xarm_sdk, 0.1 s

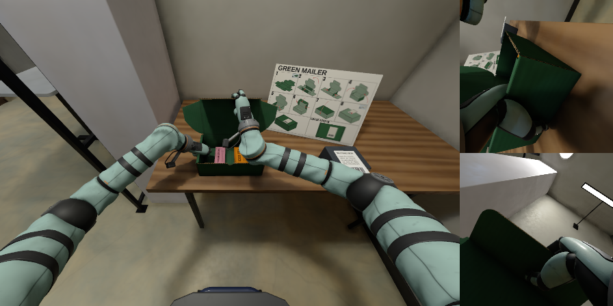R 695 -18 1019, 95 24 -17, 18 0 98, 1, tips 13 31 104, 18 45 105, 1 44 106. L 627 112 797, 41 7 -91, -11 99 3, 4, tips 12 -29 104, 17 -44 105, 1 -46 105. Base. Head 0 34. Camera 197 0 1280, 68 0 -73, 0 -100 0
right.set_servo_cartesian([695.1, -18.0, 1019.4, 99.9, -2.2, 103.9])
right.set_gripper_position(6)
right.move_thumb(13.2, 31.4, 103.9)
right.move_index(17.7, 45.4, 105.3)
right.move_middle(1.2, 43.8, 105.6)
left.set_servo_cartesian([627.4, 111.6, 796.8, 178.2, 24.5, -174.6])
left.set_gripper_position(38)
left.move_thumb(12.0, -28.6, 103.8)
left.move_index(17.1, -44.0, 104.8)
left.move_middle(0.9, -45.8, 105.2)
base.move(0.0, 0.0, 0.0)
head.move(-0.1, 34.1)

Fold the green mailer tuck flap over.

right.set_servo_cartesian([689.1, -18.0, 1019.7, 103.8, -3.2, 103.7])
right.set_gripper_position(36)
right.move_thumb(13.2, 29.4, 103.9)
right.move_index(17.7, 47.4, 105.3)
right.move_middle(1.2, 45.8, 105.6)
left.set_servo_cartesian([628.9, 113.8, 788.3, 177.9, 25.5, -174.4])
left.set_gripper_position(0)
left.move_thumb(16.5, -57.1, 89.9)
left.move_index(15.7, -25.4, 94.7)
left.move_middle(3.9, -34.1, 99.4)
base.move(-0.1, 0.1, 0.0)
